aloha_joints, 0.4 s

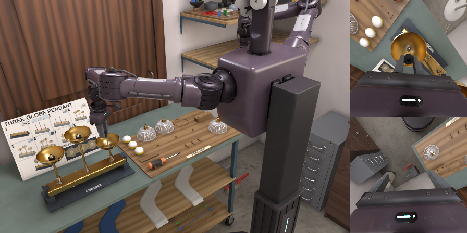R joints -23 129 23 109 -76 32 156, 424 -368 365, -7 -3 -100, 48 88 -6, 110. L joints 103 57 -116 73 -78 11 145, 533 437 229, 0 0 -100, -64 77 0, 24. Torso joints 854. Base. Camera -579 797 933, 72 -49 -49, -58 -81 -4
[1.801, 0.991, -2.022, 1.266, -1.357, 0.196, 2.527, 0.21, -0.408, 2.252, 0.397, 1.904, -1.326, 0.558, 2.729, 1.00, 0.854, 0.000, 0.000, 0.000]

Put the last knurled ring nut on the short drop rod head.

[1.796, 1.000, -2.018, 1.284, -1.353, 0.188, 2.540, 0.00, -0.408, 2.252, 0.397, 1.904, -1.326, 0.558, 2.729, 1.00, 0.854, 0.000, 0.000, 0.000]
